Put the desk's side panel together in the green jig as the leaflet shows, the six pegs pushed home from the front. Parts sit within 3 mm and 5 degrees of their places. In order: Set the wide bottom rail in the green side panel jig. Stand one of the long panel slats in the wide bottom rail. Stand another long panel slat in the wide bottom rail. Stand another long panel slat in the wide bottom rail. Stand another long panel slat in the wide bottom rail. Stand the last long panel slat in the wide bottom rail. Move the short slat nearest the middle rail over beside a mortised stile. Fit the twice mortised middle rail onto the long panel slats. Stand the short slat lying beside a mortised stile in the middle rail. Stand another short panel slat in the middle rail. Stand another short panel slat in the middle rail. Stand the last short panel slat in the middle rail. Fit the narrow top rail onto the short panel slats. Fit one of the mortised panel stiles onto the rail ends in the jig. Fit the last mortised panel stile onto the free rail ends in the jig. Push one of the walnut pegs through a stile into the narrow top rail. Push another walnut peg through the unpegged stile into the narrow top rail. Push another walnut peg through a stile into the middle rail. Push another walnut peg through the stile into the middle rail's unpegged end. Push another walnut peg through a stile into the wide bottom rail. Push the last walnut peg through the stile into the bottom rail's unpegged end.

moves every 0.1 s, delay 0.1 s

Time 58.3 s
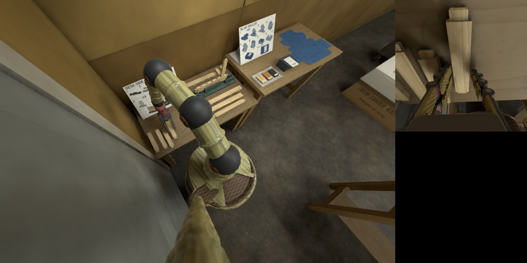C567 R444753364520591463587501550040e462596354

hold
hold
hold
hold
R503489501500500500500
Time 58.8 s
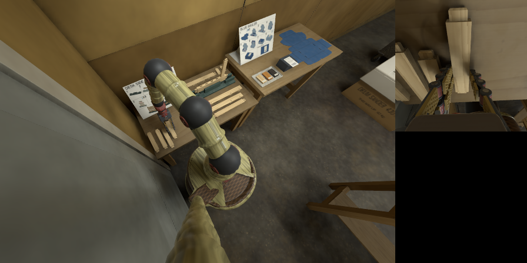C567 R444753364520591463587501550033e462596354

R506477504499500502500
R515466516497502507500
R527464527495505512500
R537469540495509518500
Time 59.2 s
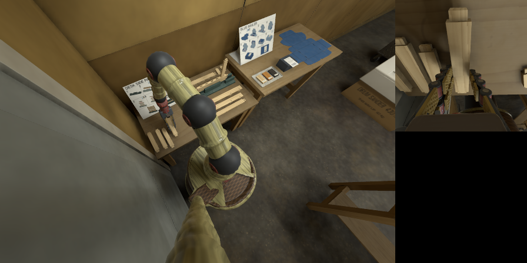C567 R449744368514591461587507548033e468590354

R543476546496512521500
R545479548499514523500
R544479548503515523500
R543479548508514522500
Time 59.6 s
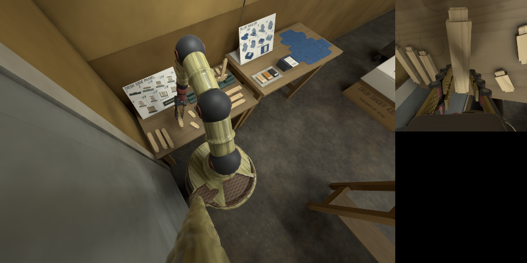C567 R464734386479588458588536532033e494583364

R543479548512513521500
R543479549516511519500
R544479550519510517500
R544479549521509515500
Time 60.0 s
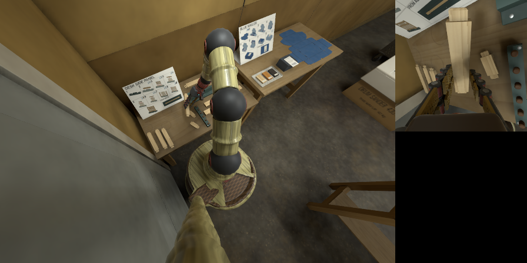C567 R482726407447583480579556525033e519579367

R543479549523508513500
R543479549525507509500
R543479549526507506500
R544478549526507504500
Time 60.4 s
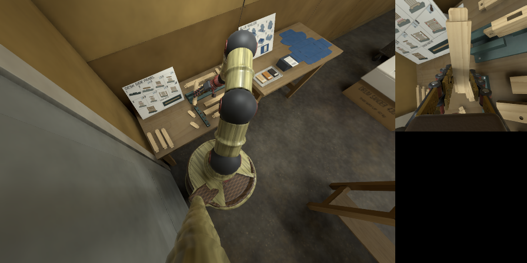C567 R497719426434575509572560534033e537578364

R544478549527506501500
R544479549527506498500
R543478549527506496500
R543478549526506494500
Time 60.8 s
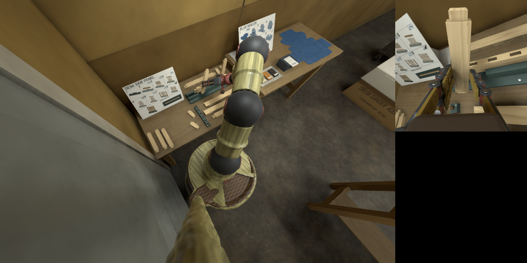C567 R518710449435562544575544549033e548581360

R543478548526506492500
R541479546524506490500
R538482543522506489500
R531490535517505490500
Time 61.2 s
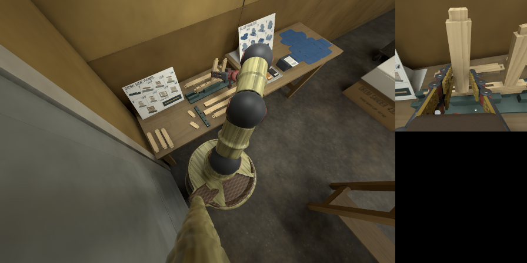C567 R536702470446549568583517554033e553586359

R523500526513503492500
R512508515508502495500
R503511506504501497500
R498507500
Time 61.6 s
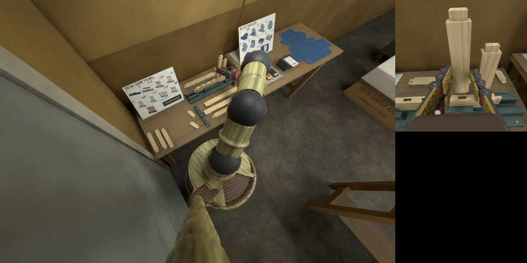C567 R545703479453542578586500552033e556594360

R497501498
hold
hold
hold
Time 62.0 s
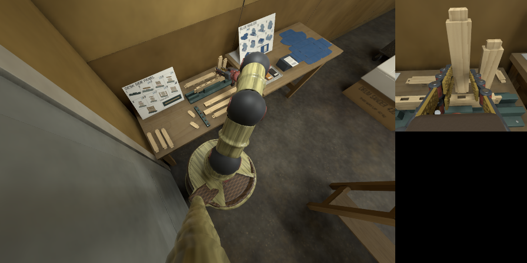C567 R545704480454542578586499551033e556595360

hold
Re505494516
R498497498
R498497497
hold
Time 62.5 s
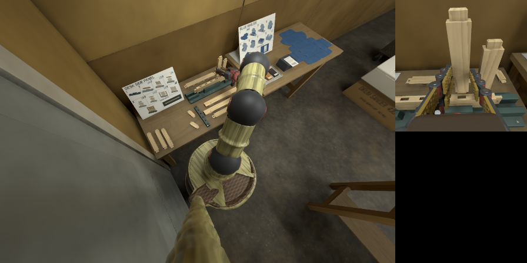C567 R545705480454542578586499552033e555595360

R499498498
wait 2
R500498499
R500500499
R500503499
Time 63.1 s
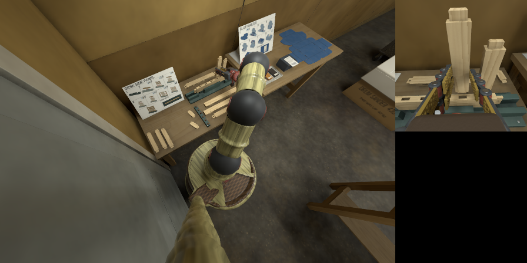C567 R544705479454542578586499552033e555595360

R500504499
R500503499
R500503499
R500503499
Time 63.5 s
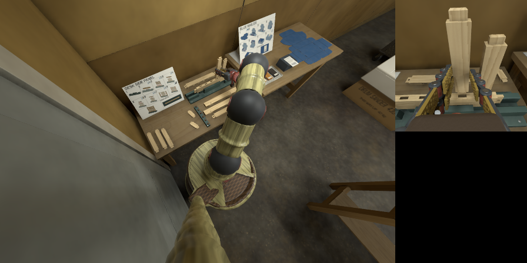C567 R544707480454542578586499552033e555597361

R500504499
R500503499500499500500
R499503499
R500503500
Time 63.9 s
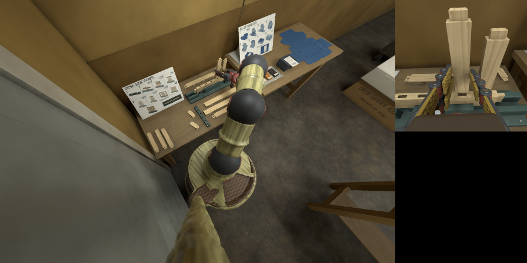C567 R544709480453543577585499552033e556599362

R500504499
R500504498
R500503498
R500503499
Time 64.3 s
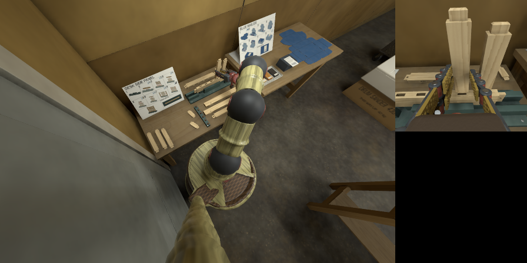C567 R544712480453543577585499552033e556601363

R500503499
R499504499
R499504499
R499504499
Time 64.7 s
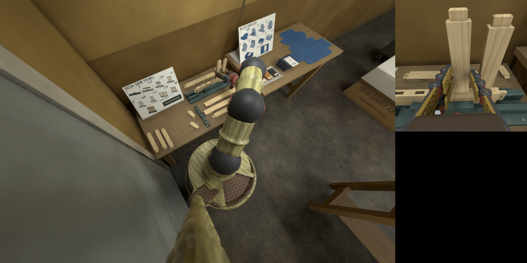C567 R544714480453543577585499552033e556603363

R500503499500500501500
R500503499
hold
hold
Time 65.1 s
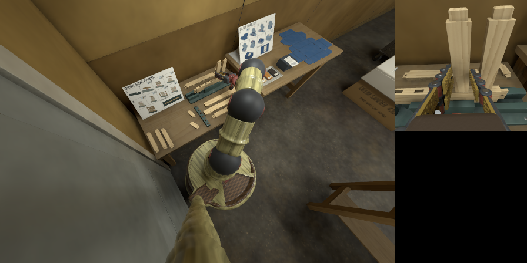C567 R544716480452543577585500553033e557605364

R500499498
hold
hold
hold
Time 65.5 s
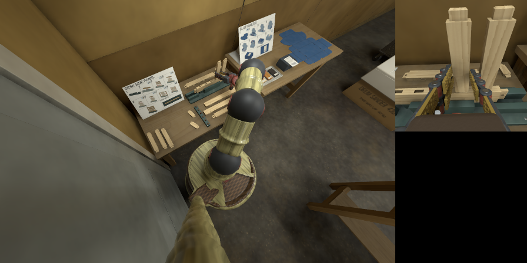C567 R544716480452542577585500552033e557605364

R500497498
hold
hold
hold
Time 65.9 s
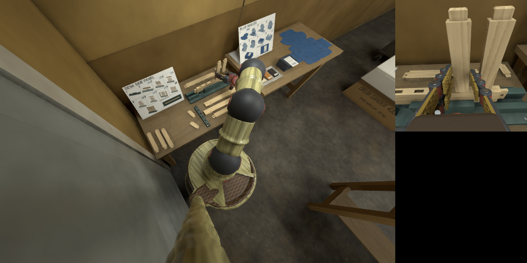C567 R545716480453543577585500552033e557604364

hold
R500498499501500500510
hold
hold
hold
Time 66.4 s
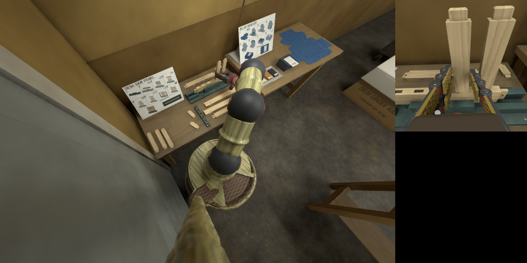C567 R544716480453542577585500552035e557605364

hold
hold
R501495495
R506490488
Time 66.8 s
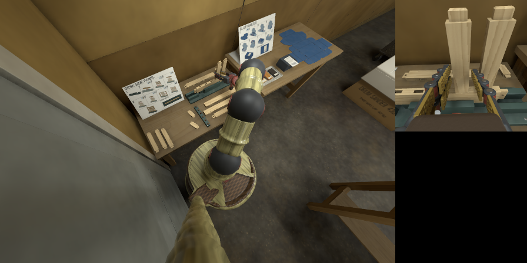C567 R544716480453542577585500552043e557605364

R506485478498500501500
R501484466494500503500
R487490456489499506500
R470499450484497510500
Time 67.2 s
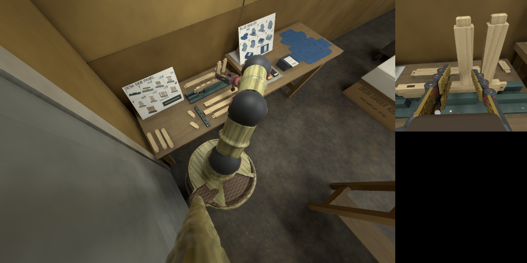C567 R545711470452545575585505552043e557597359

R457507448479496512500
R452511448476495511500
R451511447475495509500
R452510446475494508500
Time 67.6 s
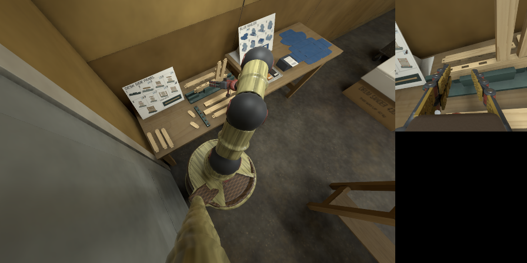C567 R529714449441556558580532550043e554587356

R452509445474494506500
R453509446474494503500
R453509446474494501500
R452510446474494499500
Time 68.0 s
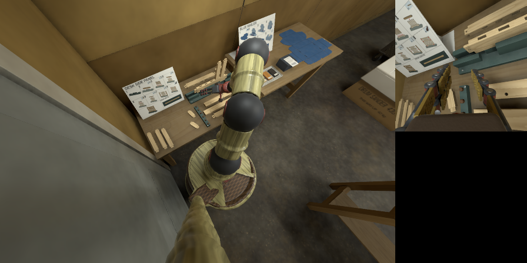C567 R512718430435567535575552541043e546580356

R452510446474493496500
R453510445475492494500
R454509445476492491500
R454509445478491488500
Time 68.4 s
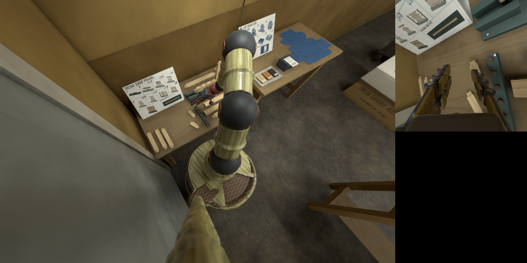C567 R491723406437578500575560526043e534575359

R454509446480490486500
R454510445482488484500
R454510446485487482500
R454510446488485480500
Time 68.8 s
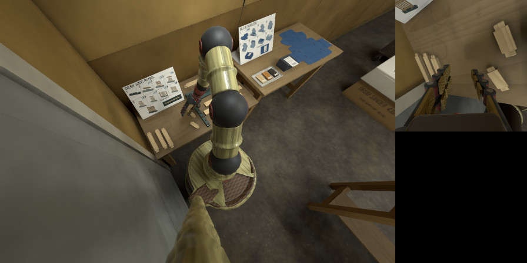C567 R475726387454585473583552522043e515573360

R454509447492484479500
R455509446496483478500
R456508448500483479500
R458507451503485481500
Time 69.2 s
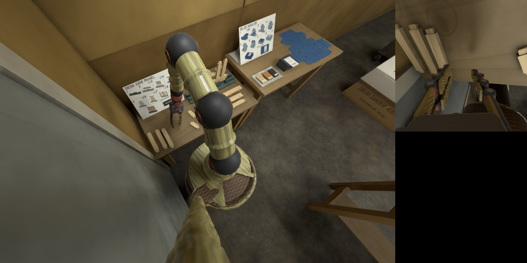C567 R455731362494590456589525539043e488575354

R463509456504489484500
R470511465505494488500
R479513475504498492500
R489513487502500496500
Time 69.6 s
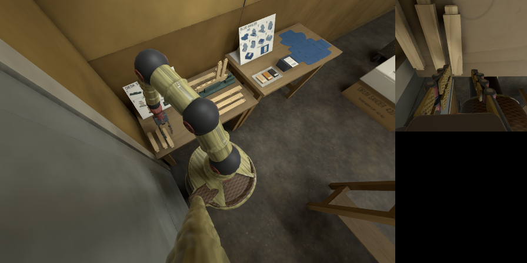C567 R442736346520591463585502552043e465579342

R497511495
R501505499500500501500
hold
hold
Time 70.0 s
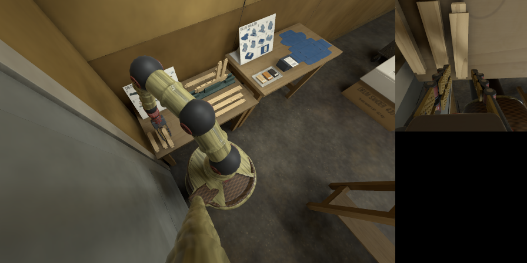C567 R440740344522591464585500552043e459583339

hold
hold
hold
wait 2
R503499500
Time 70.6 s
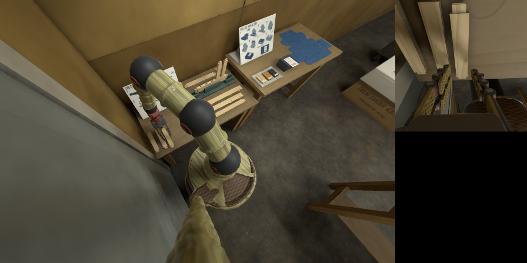C567 R439740344522591464585500552043e459582339

R503499501
hold
hold
hold
R501506499
